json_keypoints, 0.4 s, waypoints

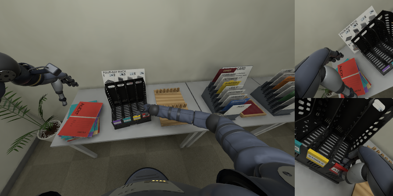R 553 -38 876, -1 8 -100, 98 18 1, 3, tips 16 38 125, 24 56 125, 7 56 125, -10 42 56, -22 41 51. L 468 308 1244, 0 0 -100, -100 0 0, 96, tips 15 12 123, 21 -106 124, 4 -106 125, -12 -107 122, -28 -104 102. Base. Head -6 49. Camera 127 -8 1562, 66 -6 -75, -10 -100 0
{"right": {"points": [553.9, -47.2, 996.0, 541.5, -39.9, 876.3, 564.4, -35.6, 876.4], "thumb": [15.8, 37.8, 124.9], "index": [24.0, 56.3, 125.3], "middle": [6.9, 56.0, 125.3], "ring": [-10.0, 42.4, 56.1], "little": [-21.7, 41.5, 51.0]}, "left": {"points": [468.0, 307.7, 1364.1, 410.0, 307.8, 1244.1, 526.0, 308.0, 1244.1], "thumb": [15.1, 12.0, 123.1], "index": [21.1, -105.7, 124.2], "middle": [4.0, -106.2, 125.3], "ring": [-12.5, -106.9, 121.5], "little": [-28.1, -104.4, 102.2]}, "base": [0.0, 0.0, 0.000], "head": [-0.098, 0.852]}

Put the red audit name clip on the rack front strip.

{"right": {"points": [553.8, -47.2, 984.1, 543.2, -39.6, 864.4, 562.8, -35.9, 864.6], "thumb": [18.8, 54.9, 118.8], "index": [22.0, 48.4, 122.3], "middle": [6.2, 48.5, 121.8], "ring": [-10.1, 43.0, 55.9], "little": [-21.0, 40.7, 51.5]}, "left": {"points": [469.0, 307.9, 1363.7, 410.8, 307.9, 1243.8, 526.8, 308.1, 1243.7]}, "head": [-0.096, 0.852]}
